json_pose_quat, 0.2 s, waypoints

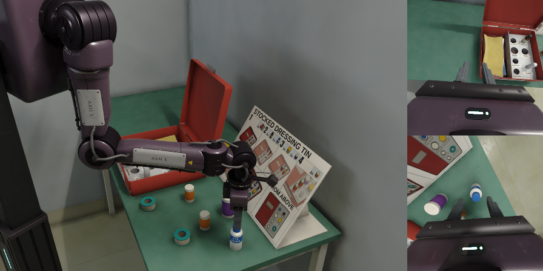R 304 -479 116, 0 0 -100, -83 -56 0, 54. L 392 258 237, 64 -31 -71, -44 -90 0, 30. Base. Camera -375 -934 868, 65 56 -51, 65 -76 0
{"right": {"position": [0.304, -0.479, 0.116], "rotation": [0.002, 0.884, -0.467, -0.001], "gripper": 0.054}, "left": {"position": [0.392, 0.258, 0.237], "rotation": [0.086, 0.899, -0.210, 0.374], "gripper": 0.030}, "base": [0.000, 0.000, 0.000]}

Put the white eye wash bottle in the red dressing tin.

{"right": {"position": [0.302, -0.479, 0.091]}}
